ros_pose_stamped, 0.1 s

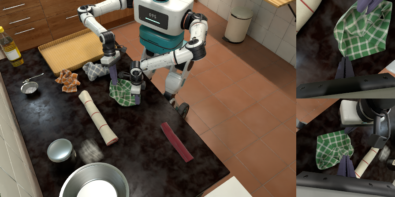R 522 0 882, 21 26 -94, 94 19 27, 2. L 506 143 793, 0 0 -100, -87 -49 0, 2. Base. Camera 1216 708 1897, -53 -37 -77, -57 82 0
right_pose: {position: {x: 0.5220, y: 0.0001, z: 0.8822}, orientation: {x: 0.612, y: 0.773, z: 0.170, w: 0.003}}
right_gripper: {position: 0.0019}
left_pose: {position: {x: 0.5063, y: 0.1431, z: 0.7931}, orientation: {x: -0.862, y: 0.507, z: -0.003, w: 0.000}}
left_gripper: {position: 0.0025}
base: {forward: 0.0000, left: 0.0000, turn_left: 0.000}

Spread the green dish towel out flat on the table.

right_pose: {position: {x: 0.5162, y: -0.0087, z: 0.8932}, orientation: {x: 0.641, y: 0.751, z: 0.160, w: -0.003}}
right_gripper: {position: 0.0000}
left_pose: {position: {x: 0.5052, y: 0.1447, z: 0.8261}, orientation: {x: -0.841, y: 0.541, z: 0.001, w: 0.002}}
left_gripper: {position: 0.0002}
base: {forward: -0.0001, left: -0.0001, turn_left: 0.000}
